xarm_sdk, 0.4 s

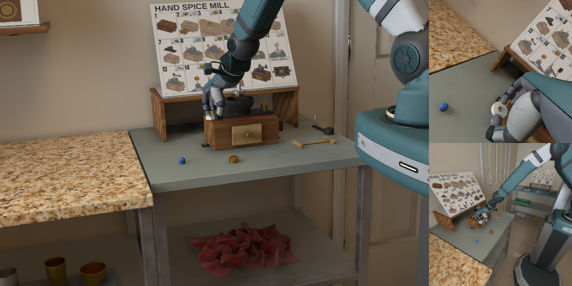R 288 -568 942, 14 2 -99, 16 -99 0, 13, tips 17 27 106, 17 65 108, 6 45 66. Base. Camera 605 750 1273, -23 -93 -28, -97 25 -5
arm.set_servo_cartesian([287.9, -567.9, 941.7, -179.9, -7.9, 9.4])
arm.set_gripper_position(112)
arm.move_thumb(17.3, 27.1, 106.4)
arm.move_index(17.5, 64.8, 107.9)
arm.move_middle(6.3, 44.6, 66.3)
base.move(0.0, 0.0, 0.0)

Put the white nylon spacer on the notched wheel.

arm.set_servo_cartesian([229.2, -623.2, 997.9, -179.8, -7.8, 2.9])
arm.set_gripper_position(88)
arm.move_thumb(17.3, 28.3, 105.5)
arm.move_index(18.0, 61.7, 106.8)
arm.move_middle(6.3, 44.6, 66.4)
